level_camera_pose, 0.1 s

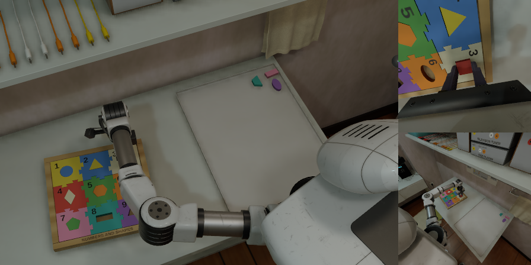R -222 1390 853, 0 100 1, -24 -1 97, 31. Base. Camera 1426, 0 83 56, 100 -1 0
R444847463500600501476499597031 B500500500

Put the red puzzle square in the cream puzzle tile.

R444847463500600501476499597039
